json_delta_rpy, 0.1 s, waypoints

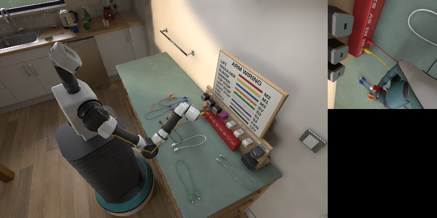R 595 -253 160, 52 84 -17, 7 -24 -97, 1, tips 16 34 124, 17 56 126, 6 45 63, -10 43 56, -22 41 51. Base. Camera -30 -841 1039, 39 57 -72, 79 -61 -6

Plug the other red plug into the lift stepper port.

{"arm": {"position": {"x": 18.8, "y": 25.5, "z": 8.8}, "rotation": {"roll": 13.1, "pitch": 10.4, "yaw": -7.2}, "grip": 0.00, "thumb": {"thumb_x": 4.1, "thumb_y": 28.4, "thumb_z": -12.2}, "index": {"index_x": 5.2, "index_y": -29.7, "index_z": -16.4}, "middle": {"middle_x": 0.0, "middle_y": 0.0, "middle_z": -0.1}, "ring": {"ring_x": 0.7, "ring_y": -0.5, "ring_z": -0.6}, "little": {"little_x": 0.7, "little_y": -0.7, "little_z": 0.2}}, "base": {"forward": -0.1, "left": 0.1, "turn_left": 0.0}}
